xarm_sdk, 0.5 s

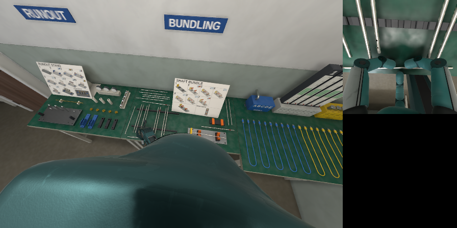R 300 290 783, 0 0 -100, -33 -94 0, 24, tips 0 -19 137, 18 10 137, -18 10 137. Base. Camera 92 17 1700, 46 13 -88, 27 -96 0
arm.set_servo_cartesian([299.6, 290.4, 783.4, -180.0, -0.1, -19.2])
arm.set_gripper_position(137)
arm.move_thumb(0.0, -19.5, 136.7)
arm.move_index(17.6, 10.2, 136.8)
arm.move_middle(-18.0, 10.4, 136.6)
base.move(0.0, 0.0, 0.0)

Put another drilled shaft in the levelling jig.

arm.set_servo_cartesian([300.1, 290.5, 777.9, -180.0, -0.2, -19.3])
arm.set_gripper_position(37)
arm.move_thumb(0.0, -12.6, 136.7)
arm.move_index(8.2, 4.6, 136.8)
arm.move_middle(-9.2, 5.2, 136.7)
